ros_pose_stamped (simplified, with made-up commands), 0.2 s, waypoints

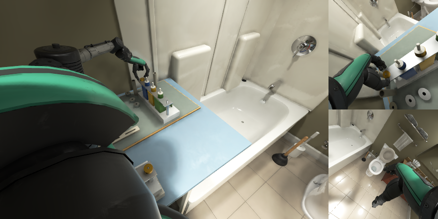R 423 -420 512, 0 0 -100, 100 0 0, 96, tips 15 -12 123, 21 106 124, 4 106 125, -13 107 122, -28 104 102. L 420 700 157, 0 0 -100, -99 13 0, 33, tips 16 -23 124, 24 -71 125, 6 -72 125, -10 -40 62, -21 -39 56. Base. Head 50 42. Camera 68 64 557, 46 56 -69, 76 -65 -2
right_pose: {position: {x: 0.4233, y: -0.4196, z: 0.5120}, orientation: {x: -0.707, y: -0.707, z: 0.001, w: 0.001}}
right_gripper: {position: 0.0960}
right_thumb: {thumb_x: 0.0149, thumb_y: -0.0120, thumb_z: 0.1231}
right_index: {index_x: 0.0211, index_y: 0.1056, index_z: 0.1242}
right_middle: {middle_x: 0.0039, middle_y: 0.1063, middle_z: 0.1253}
right_ring: {ring_x: -0.0126, ring_y: 0.1067, ring_z: 0.1216}
right_little: {little_x: -0.0282, little_y: 0.1044, little_z: 0.1022}
left_pose: {position: {x: 0.4201, y: 0.6998, z: 0.1572}, orientation: {x: -0.658, y: 0.753, z: 0.000, w: 0.001}}
left_gripper: {position: 0.0334}
left_thumb: {thumb_x: 0.0161, thumb_y: -0.0228, thumb_z: 0.1243}
left_index: {index_x: 0.0238, index_y: -0.0709, index_z: 0.1251}
left_middle: {middle_x: 0.0061, middle_y: -0.0715, middle_z: 0.1248}
left_ring: {ring_x: -0.0100, ring_y: -0.0401, ring_z: 0.0622}
left_little: {little_x: -0.0214, little_y: -0.0391, little_z: 0.0564}
base: {forward: 0.0000, left: 0.0000, turn_left: 0.000}
head: {pan: 0.866, tilt: 0.735}

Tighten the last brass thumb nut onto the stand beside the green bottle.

right_pose: {position: {x: 0.4232, y: -0.4201, z: 0.5120}, orientation: {x: -0.707, y: -0.707, z: 0.001, w: 0.001}}
left_pose: {position: {x: 0.4022, y: 0.6942, z: 0.1808}, orientation: {x: -0.628, y: 0.778, z: 0.000, w: 0.001}}
left_gripper: {position: 0.0344}
left_thumb: {thumb_x: 0.0158, thumb_y: -0.0222, thumb_z: 0.1243}
left_index: {index_x: 0.0237, index_y: -0.0716, index_z: 0.1249}
left_middle: {middle_x: 0.0062, middle_y: -0.0719, middle_z: 0.1248}
left_ring: {ring_x: -0.0100, ring_y: -0.0401, ring_z: 0.0641}
left_little: {little_x: -0.0214, little_y: -0.0391, little_z: 0.0584}
head: {pan: 0.864, tilt: 0.733}
